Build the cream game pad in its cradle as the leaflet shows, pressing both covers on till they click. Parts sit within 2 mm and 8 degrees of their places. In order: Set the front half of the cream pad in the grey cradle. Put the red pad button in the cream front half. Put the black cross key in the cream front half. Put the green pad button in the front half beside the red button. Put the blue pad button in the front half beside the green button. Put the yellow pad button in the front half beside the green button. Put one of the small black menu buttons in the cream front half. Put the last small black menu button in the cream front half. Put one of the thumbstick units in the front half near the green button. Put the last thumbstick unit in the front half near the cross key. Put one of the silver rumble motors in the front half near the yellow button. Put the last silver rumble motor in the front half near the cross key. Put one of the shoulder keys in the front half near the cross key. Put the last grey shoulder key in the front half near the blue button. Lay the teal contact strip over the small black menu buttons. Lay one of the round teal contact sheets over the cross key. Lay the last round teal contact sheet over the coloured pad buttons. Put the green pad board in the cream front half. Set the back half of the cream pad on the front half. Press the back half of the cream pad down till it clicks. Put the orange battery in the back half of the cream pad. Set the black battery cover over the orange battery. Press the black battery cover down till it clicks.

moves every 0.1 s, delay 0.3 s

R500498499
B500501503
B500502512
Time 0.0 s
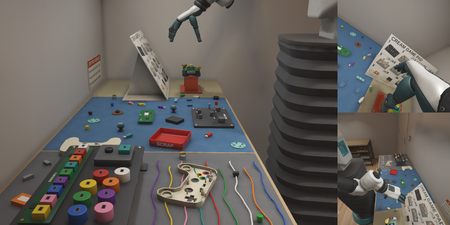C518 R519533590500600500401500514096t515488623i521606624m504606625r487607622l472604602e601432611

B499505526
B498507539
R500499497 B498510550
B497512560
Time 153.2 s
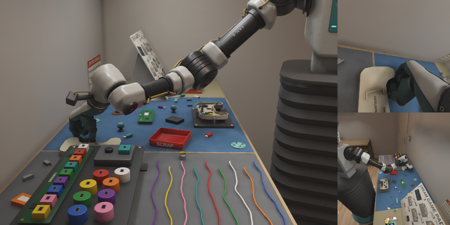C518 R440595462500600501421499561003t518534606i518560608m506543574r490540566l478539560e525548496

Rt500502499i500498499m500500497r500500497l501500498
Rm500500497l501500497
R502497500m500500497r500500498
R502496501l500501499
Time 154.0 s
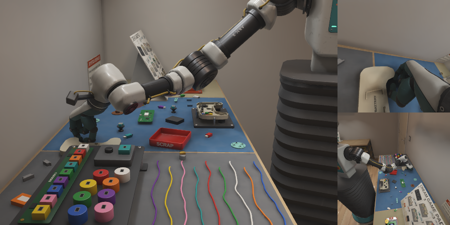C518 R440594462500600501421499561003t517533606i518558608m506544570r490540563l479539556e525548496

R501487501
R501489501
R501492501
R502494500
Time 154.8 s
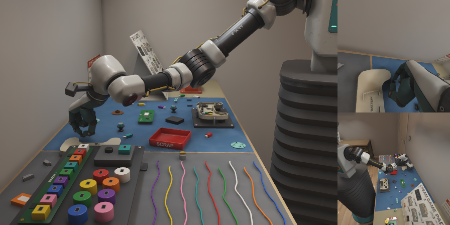C518 R440589462500600501421499561002t517533606i518558608m506544570r490541562l479540556e524547498

R501488500499500500500e500490500
R501478500e500481500
R501471501e501474499
R502471501e501474498
R502475501e502476497
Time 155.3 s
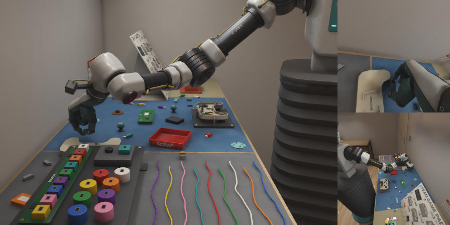C518 R440587461500600500421500561002t517533606i518558608m506544570r490541562l479540556e524546498

R501483501e503478496
Re503486496
hold
R502500500
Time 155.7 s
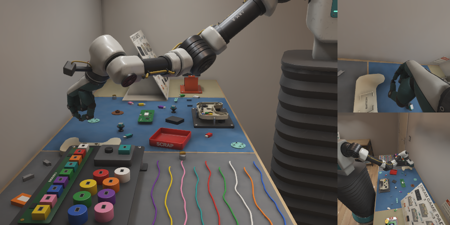C518 R440577462500600500421500561002t517533606i518558608m506544570r490541562l479540556e524536498

hold
hold
R503497500500499501500
R512498495500497501500
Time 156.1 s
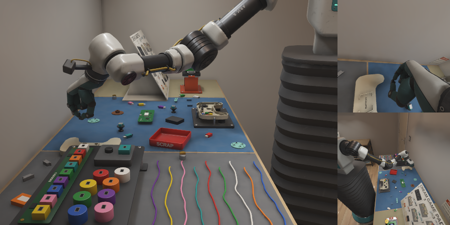C518 R440576462500600500421500561002t517533606i518558608m506544570r490541562l479540556e525533497

R523499489500495500500
R536501480500491500500
R545502475500486500500
R551503472500482500500
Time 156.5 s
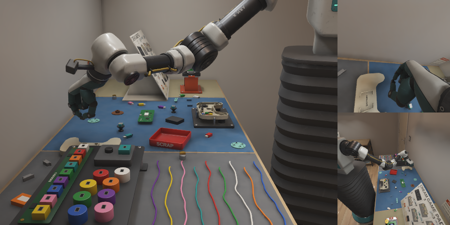C518 R441576461499600500420499560002t517533606i518558608m506544570r490541562l479540556e525534498

R552502471500480500500
R552503471500478500500
R552503470500477499500
R552503471500477499500
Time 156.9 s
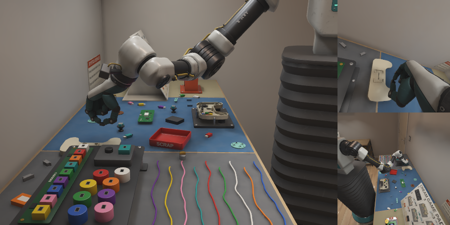C518 R459577451499600500410499543002t517533606i518558608m506544570r490541562l479540556e532541503

R551503470500477500500
R552504471500477500500
R551504471500479500500
R549508473500481499500
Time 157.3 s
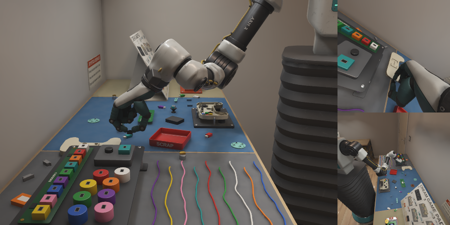C518 R479579439499600500401499514002t517533606i518558608m506544570r490541562l479540556e543549504

R543513475500484499500
R533519481500488500500
R521521488499492500500
R511519495
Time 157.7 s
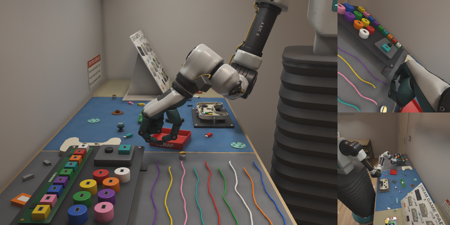C518 R498582428499600500401499487002t517533606i518558608m506544570r490541562l479540556e559557499

R504513499
R501506500500500500500
R500502500
hold
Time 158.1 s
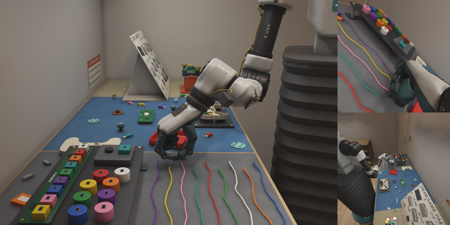C518 R505590424499600500403499477002t517533606i518558608m506544570r490541562l479540556e569560498

hold
R501498500
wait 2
R501503500
R501506500
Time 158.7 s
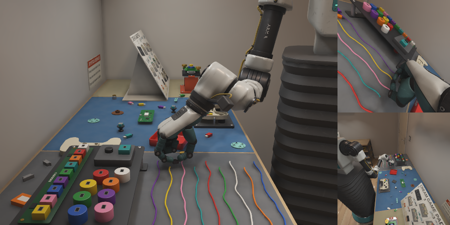C518 R505591424499600500403499477002t517533606i518558608m506544570r490541562l479540556e569560498

R501507500
R501504500
R501502501
R501501500
hold
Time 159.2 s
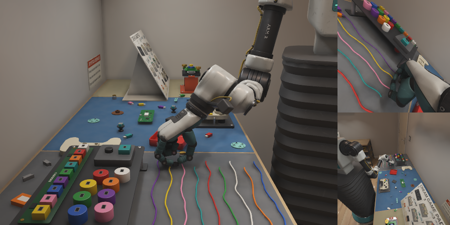C518 R505593424499600500403499477002t517533606i518558608m506544570r490541562l479540556e570560498

hold
R501498500
hold
hold
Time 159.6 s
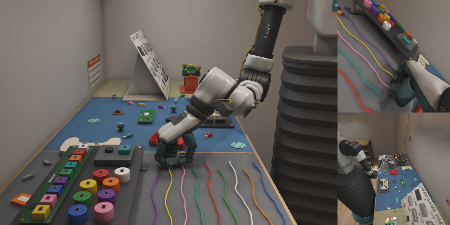C518 R505594424499600500403499477002t517533606i518558608m506544570r490541562l479540556e570560498

Rt500500499i500499499
Rt500501500i500499500
Rt500498500i500502500
R501497500t500495501i499505500
R501492500i499507500m500500501r500500501l500500501
R501487501t500497500m500500502r500500502
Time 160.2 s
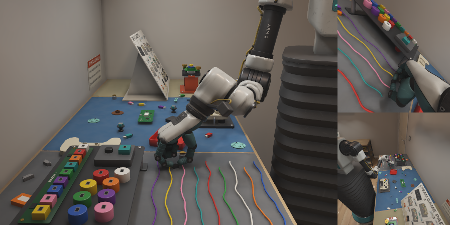C518 R505594424499600500403499477003t517533606i518558608m506544570r490541562l479540556e570560498

R501486504r500499503l500500502
R501488507m500500503r500500502
R501493507r500500502
R502496504m500500502r500500501l500499501
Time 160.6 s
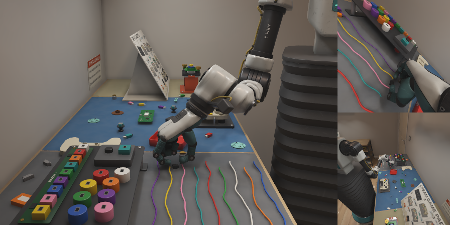C518 R505592424499600500403499477010t517529607i517564608m506544571r490541563l479540557e570560498

hold
hold
hold
hold
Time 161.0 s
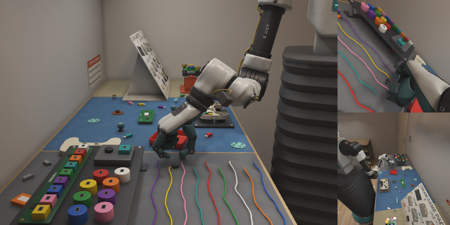C518 R505589426499600500403499477011t517529606i517565608m506543573r490541565l478540559e569560500

hold
R501488500
R501478500
R500469500
R501469500
R500473500
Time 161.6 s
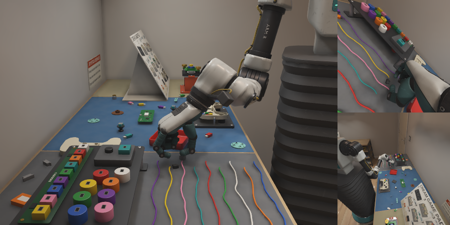C518 R505589426499600500403499477011t517529606i517565608m506543574r490541566l478539559e569560500

R501480500
R501488500
R501493500
hold
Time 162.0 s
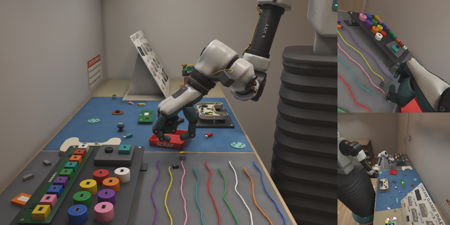C518 R505578426499600499403499477011t517529606i517565608m506543574r490541566l478539559e566559498

hold
hold
hold
Rt500498504i499504505
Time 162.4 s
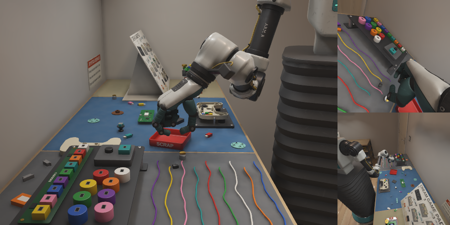C518 R505575426499600500403499477011t517529606i517565608m506543574r490541566l478539559e565559497

Rt501487514i498516515
Rt501474518i497531516
Rt499467512i499534508
Rt498472503
Rt497484498
hold
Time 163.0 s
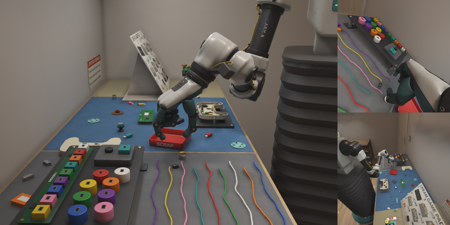C518 R505575426499600500403499477033t518516620i515583624m506543574r490541566l478539559e565559497

hold
hold
hold
hold
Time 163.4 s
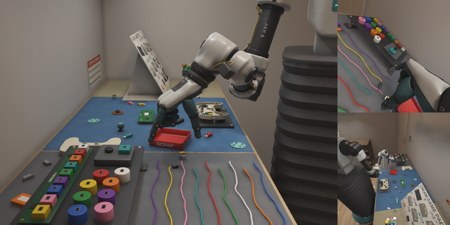C518 R505575426499600500403499477071t516489623i515605624m506543574r490541566l478539559e565559497

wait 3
R502504496511499504500
R503510492522498507500
R505514488530497509500
R505513489531496509500
R504512491532496509500
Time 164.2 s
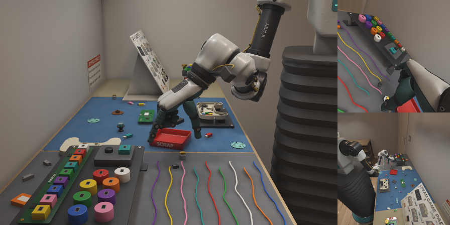C518 R505576426497600508403499476071t515488623i515605624m506543574r490541566l478539559e566559495

R503513492532497509500
R503514492532497509500
R503515493530497509500
R503515495522498507500
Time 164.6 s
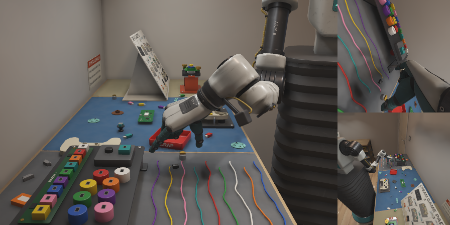C518 R506581424485587547404499471071t515488623i515605624m506543574r490541566l478539559e574557478

R503514497513499504500t500511502i500491502
R502509500t500518502i500483502
R501504501i500484501
Rt500512500i500489500
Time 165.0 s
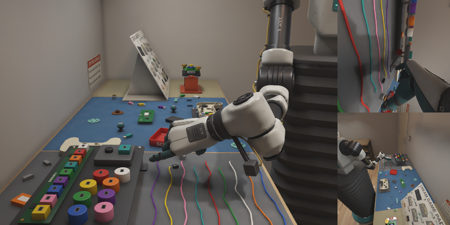C518 R506586422475563573405500468071t515488623i515605624m506543574r490541566l478539559e576552466

Rt500511500i500490500
R501498500500500500500t500513500i500489500
Rt500512500i500489500
Rt500509500i500488500
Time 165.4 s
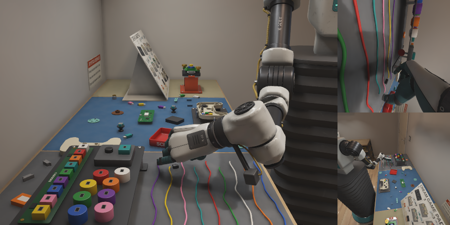C518 R506588422475562575405500468043t515507625i515586626m506543574r490541566l478539559e576551465

Rt500509500i500488500
Rt500509500i500494500
Rt500500499i500497499
Rt501510497i502487496m500500499r500500499l501500499
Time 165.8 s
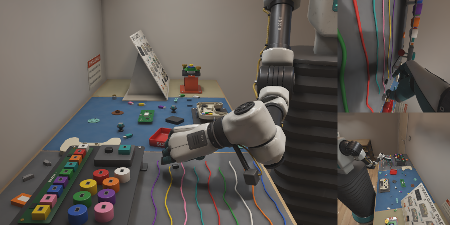C518 R506588422475562575405500468022t515521625i515572626m506543574r490541566l478539559e576551465

Rt500503500i500497500m500500501r500500501l501500500
Rt501514497i501488497m500500499r500500499l500500499
Rt502525491i503479491m500500497r500500497l500500498
Rt499497501i499505501m499500500r500500501l500500501
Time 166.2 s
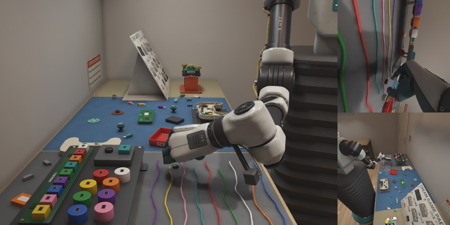C518 R506588422475562575405500468008t515529623i516561624m507543574r490540565l479539559e576551465

Ri498513504m500500502
Rm500500502r500500502
Rt500495501
hold
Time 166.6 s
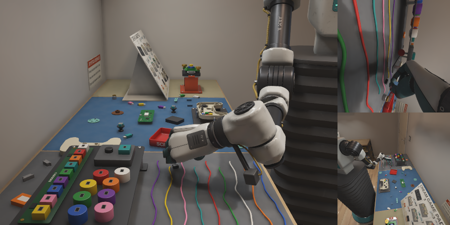C518 R506588422475562575405500468000t516540621i517552622m506543572r490540564l479539558e576551465

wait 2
R502503501499499503500
R503508500498498505500
R503509501
R501504500499500502500
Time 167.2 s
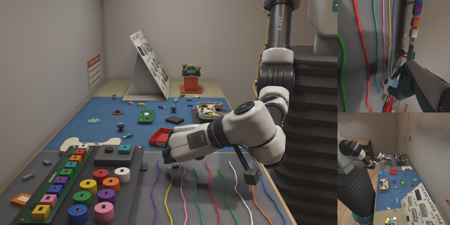C518 R506588422475562575405500468010t515529624i515564625m506544574r490540566l479539560e576551465

R501501500
R501500500
hold
Rt500505500i500495500
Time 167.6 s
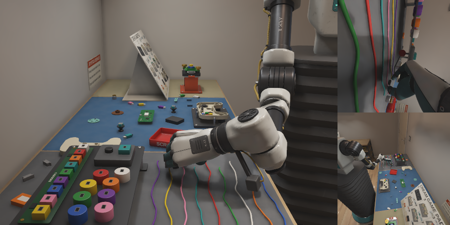C518 R506591422471562573406496466010t515529624i515564625m506544574r490540566l479539560e577552466

hold
Ri500495500
Rt500504500i501495500
Rt500501499i500497499
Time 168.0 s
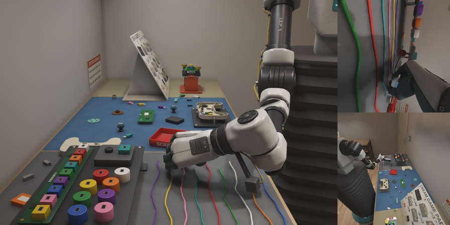C518 R506592422471562573406495467007t515531624i515562626m506543574r490540566l479539560e577552466

Rt500502499m500500498r500500498l500500498
R501499500t501502499m500500497
Rt501504499r500500497l500500498
R501500500m500500498l500500498
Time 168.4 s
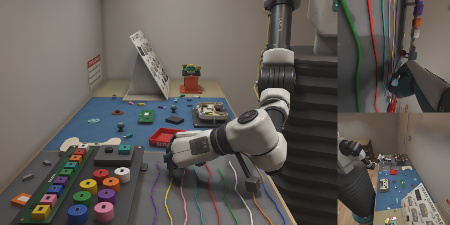C518 R506592422471562573406495467003t515533624i516559626m506543574r490540566l479539560e577552466

R501500501
hold
hold
Rt501501500i500498500
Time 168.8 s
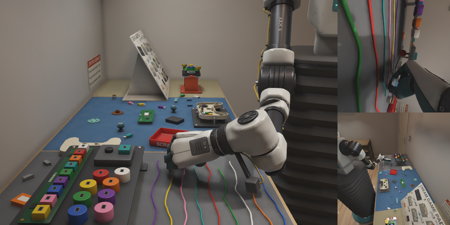C518 R506592422471562573406495467003t514533624i516560625m506544571r491540563l478539557e577552466

Rt500499500i500499500
Rt500498500i500502500
Rt500497500i500503500
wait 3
R501499501t501499500
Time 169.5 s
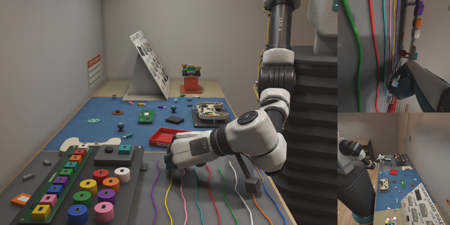C518 R506592422471562573406495467006t514531624i516561625m506544571r491540563l478539556e577552466

Rt501504501i500495500m500500504r499500503l500500503
hold
Ri501494500
Rt502502499i501497499r500500501
Rt502504498i501495498m500500498r500500499l501500499
Rt502506498i501494498m500500497r500500498l501500498
R501499501
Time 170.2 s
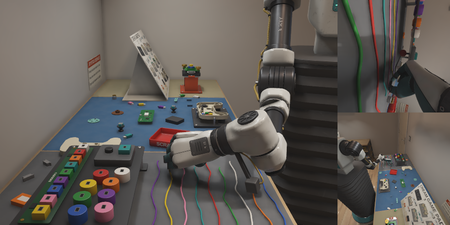C518 R506592422471562573406495467004t513533625i515560626m507544574r490540565l478539559e577552466

Rm500500498r500500498
hold
hold
hold
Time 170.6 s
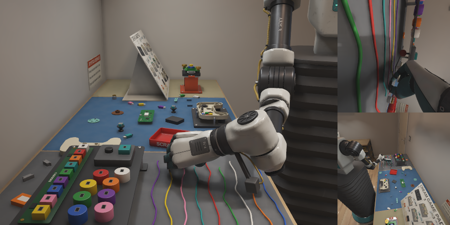C518 R506592422471562573406495467003t514533624i516559626m507544572r490540564l479539558e577552466

R501498501
R501497501
R501496501
R501494501499500500500
R501492501496500499500
R500492502490500497500t500505500m500500499r500501499l500501499
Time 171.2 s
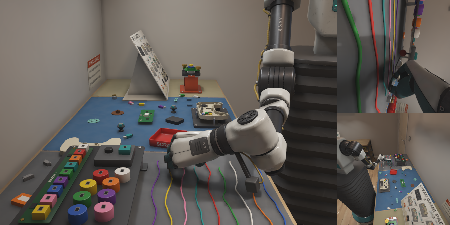C518 R506592422471562573406495467003t514534624i516559626m507544571r490540563l479539557e577552466

R500493503484500495500
R499493504481500494500
R500493504481500493500
R500494504481500493500
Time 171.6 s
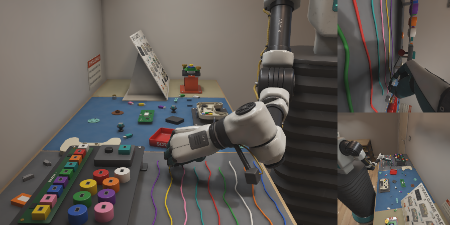C518 R506590422473568568406495467003t514533625i516558626m507544571r490541563l479540557e577553468

R500495503481500493500
R499496503480500493500
R500496504480500493500
R500496505481500493500
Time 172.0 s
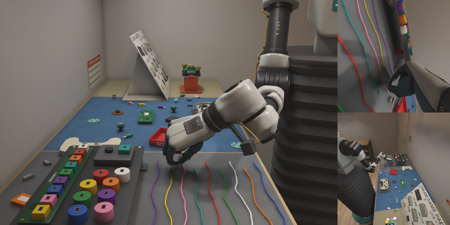C518 R506589423480585548405495468003t514533625i516558626m507544570r490541562l478540556e577556476

R500496504481501493500
R499497504481501493500
R499498504480500493500
R499499504480500493500
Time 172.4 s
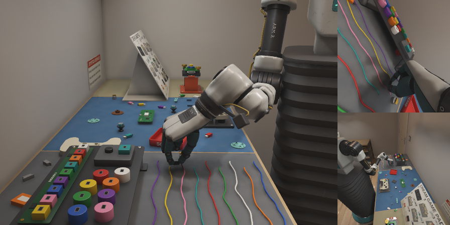C518 R506588423488596524405496469003t514533625i516558626m507544570r490541562l478540556e575559486

R500499504480500493500
R500499504480500493500
R500500504480500493500
R499500504480500493500
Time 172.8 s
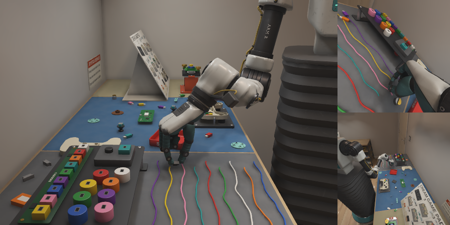C518 R506589423498600498404497471003t514533625i516558626m507544570r490541562l478540556e570560498

R499501504481500493500
R499502504481500493500
R500502503481500493500
R500502503483500494500
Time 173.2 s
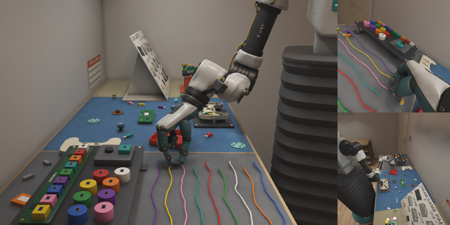C518 R506589424507596471404498471003t514533625i516558626m507544570r490541562l478540556e563558514

R500502502486500495500
R501501501491500497500
R501500500
hold
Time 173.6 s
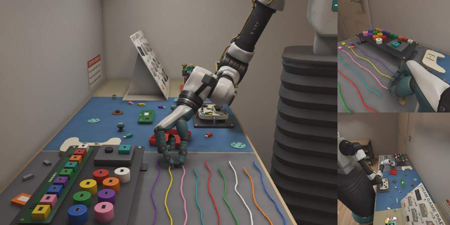C518 R505590425515585450404500471003t514533625i516558626m507544570r490541562l478540556e558553528

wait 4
R500499498
hold
hold
hold
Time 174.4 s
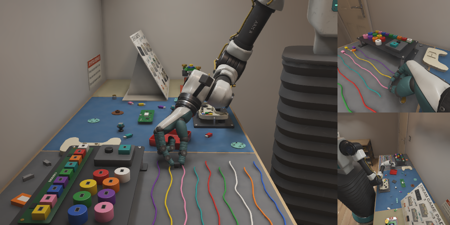C518 R506590425517582445404500471003t514533625i516558626m507544570r490541562l478540556e557551531

R501500499503500501500
R501501499505500502500
hold
R501501499502500501500
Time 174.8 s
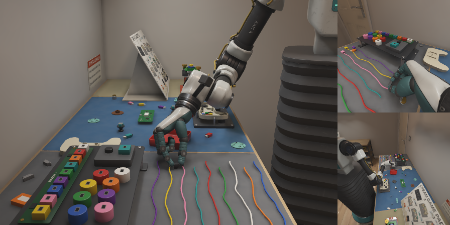C518 R505590424516582445404500471003t514533625i516558626m507544570r490541562l478540556e557552531

R501501499
hold
R501501500
hold
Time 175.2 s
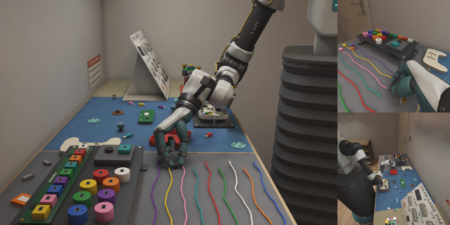C518 R505591424515585449404500471003t514533625i516558626m507544570r490541562l478540556e558553529

hold
R501501499t499502499i500498499
Rt499500500i500499500
R501500498t500497500i500502500
R501498499t500495500i500504500
R501494499t500491500i499508500m500500501r500500501l500500501
